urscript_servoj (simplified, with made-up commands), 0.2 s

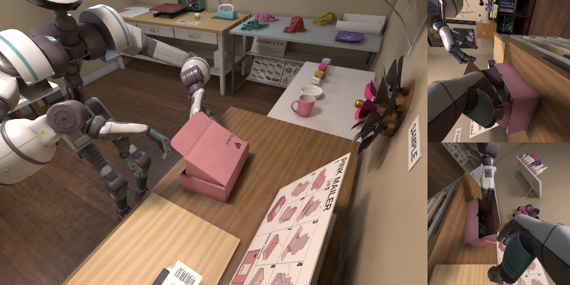R joints 71 63 -39 133 55 -59 -8, 653 -194 189, 53 -11 -84, 45 88 17, 68, tips 21 14 153, 30 102 154, 6 102 154. L joints 60 51 -41 129 39 -46 -41, 697 115 116, 83 3 -55, -6 100 -4, 0, tips 21 -50 151, 29 -68 153, 6 -70 153. Torso joints 434. Base. Camera 1099 -491 698, -42 61 -67, 85 53 -6
right: servoj([1.2412, 1.0973, -0.6840, 2.3245, 0.9552, -1.0348, -0.1464])
right: rq_move(110)
right: set_thumb([0.021, 0.014, 0.153])
right: set_index([0.030, 0.102, 0.154])
right: set_middle([0.006, 0.102, 0.154])
left: servoj([1.0515, 0.8972, -0.7231, 2.2451, 0.6875, -0.8102, -0.7212])
left: rq_move(255)
left: set_thumb([0.021, -0.050, 0.151])
left: set_index([0.029, -0.068, 0.153])
left: set_middle([0.006, -0.070, 0.153])
set_torso([0.434])
set_base([0.000, 0.000, 0.0000])

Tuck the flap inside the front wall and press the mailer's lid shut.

right: servoj([1.2811, 1.0506, -0.6335, 2.2996, 0.9670, -1.1545, 0.0852])
right: rq_move(109)
right: set_thumb([0.022, 0.013, 0.153])
left: servoj([1.0553, 0.8974, -0.7265, 2.2389, 0.6982, -0.8114, -0.7247])
left: set_thumb([0.026, -0.062, 0.147])
left: set_index([0.029, -0.060, 0.150])
left: set_middle([0.006, -0.067, 0.152])
set_base([0.000, 0.000, -0.0001])
